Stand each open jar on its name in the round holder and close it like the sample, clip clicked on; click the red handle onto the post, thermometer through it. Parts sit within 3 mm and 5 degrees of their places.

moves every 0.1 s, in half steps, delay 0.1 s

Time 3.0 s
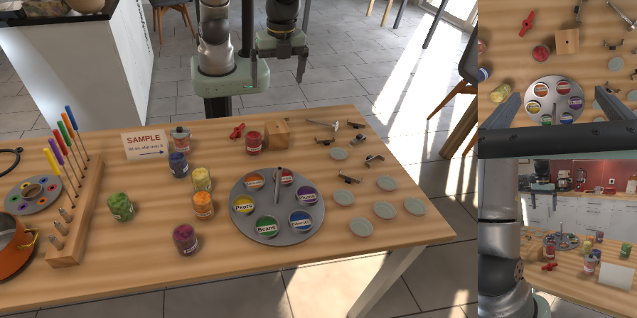C544 R524601420500600500599500515110e489515499

hold
B500504500
B500513500
B500526500
B500538500
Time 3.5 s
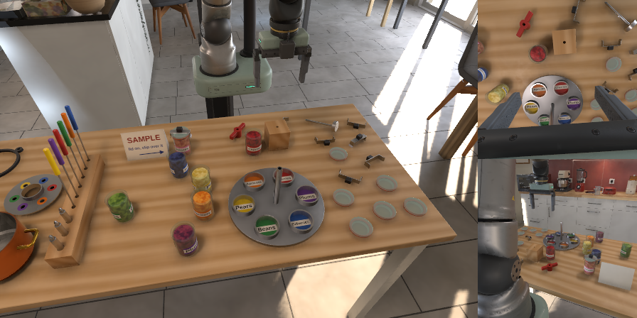C544 R527601420500600500599500515110e491515499

B500548500
B500556500
B500561499
B500562499
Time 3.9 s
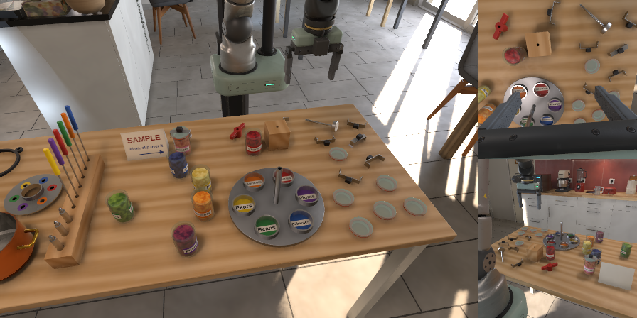C544 R549601424500600500599500515110e511515502

B500560500
B500556500
B500550500
B500541500
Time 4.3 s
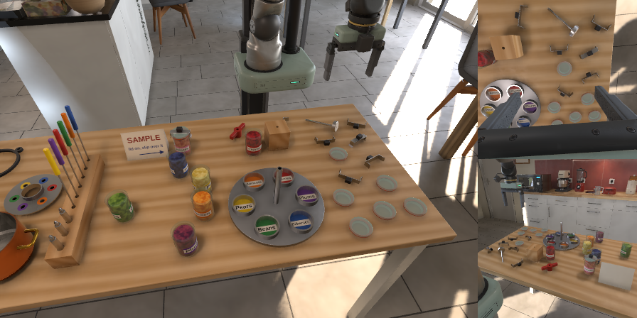C544 R575601427500600500599500515110e538515506

B500530500
B500517500
hold
hold
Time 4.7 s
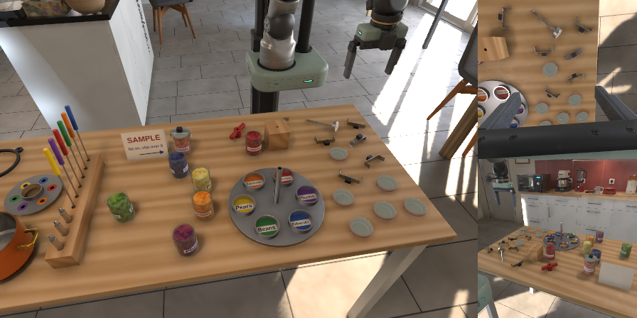C544 R587601429500600500599500515110e552515508

hold
hold
hold
hold
R484500496
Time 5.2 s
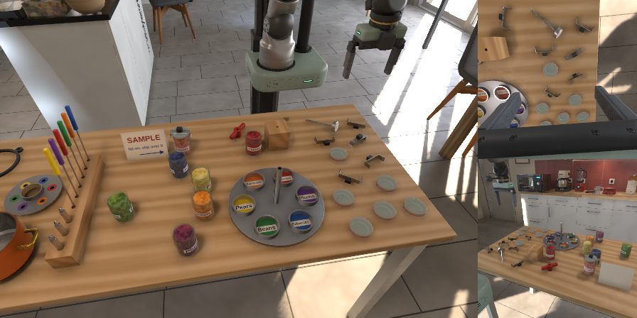C544 R586601429500600500599500515110e551515508

R467500494
R445500490497500499500
R426500485
R409500482498500501500
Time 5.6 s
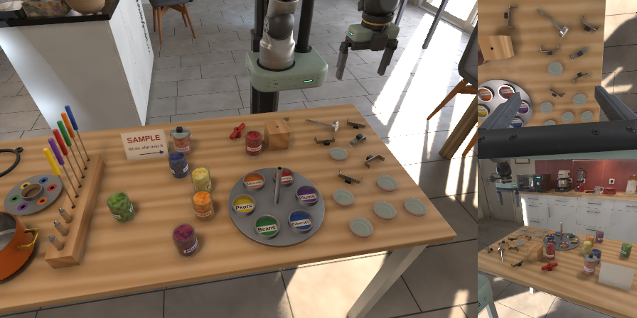C544 R579601428500600499599500515110e549515509

R402500480496500501500
R398498481496500499500
R398500481496500499500
R397502479
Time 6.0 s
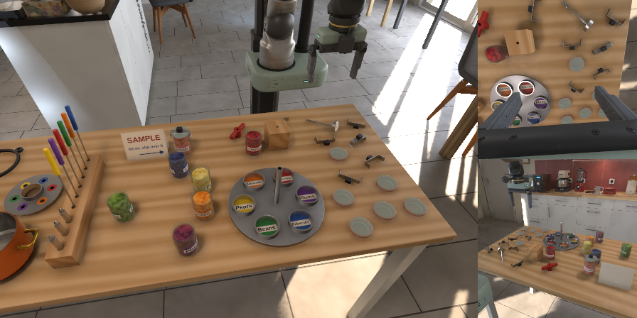C544 R558601424501600497599500515110e544514510

R397500479498500501500
R395500480496500499500
R398500481
R396498482496500501500
